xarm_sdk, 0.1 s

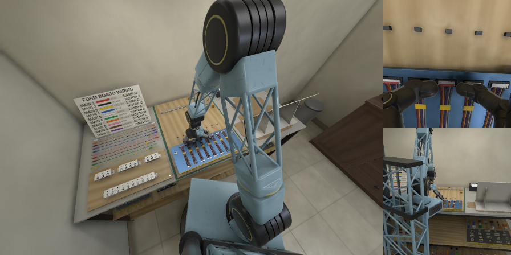R 474 247 30, 0 -1 -100, 48 -87 1, 27, tips 0 -26 157, 30 121 161, 0 24 160, -30 123 158. Base. Head 7 54. Camera 13 212 828, 59 7 -81, 12 -99 0
arm.set_servo_cartesian([473.6, 247.2, 30.2, 179.5, 0.0, 29.0])
arm.set_gripper_position(153)
arm.move_thumb(0.0, -26.5, 157.5)
arm.move_index(30.3, 120.7, 160.6)
arm.move_middle(0.0, 24.2, 160.3)
arm.move_ring(-30.3, 123.4, 157.9)
base.move(0.0, 0.0, 0.0)
head.move(6.8, 53.7)

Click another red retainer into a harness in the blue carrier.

arm.set_servo_cartesian([473.6, 247.4, 32.1, 179.5, 0.0, 29.0])
arm.set_gripper_position(155)
arm.move_thumb(0.0, -27.2, 157.6)
arm.move_index(30.3, 123.7, 157.6)
arm.move_middle(0.0, 24.4, 160.2)
arm.move_ring(-30.3, 124.8, 156.5)
base.move(0.1, 0.0, 0.0)
